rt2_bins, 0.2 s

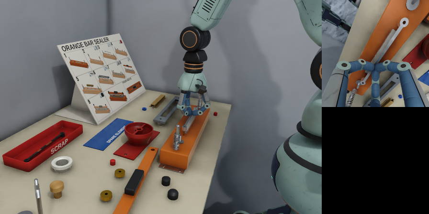R 330 -25 77, -6 1 -100, 98 17 -6, 2, tips 0 -12 132, 6 4 132, -7 4 132. Base. Camera 51 748 437, 42 -82 -38, -88 -48 7

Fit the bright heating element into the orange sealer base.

0 127 128 128 128 128 127 255 128 128 128 128 128 128 128 128 128 128 128 128
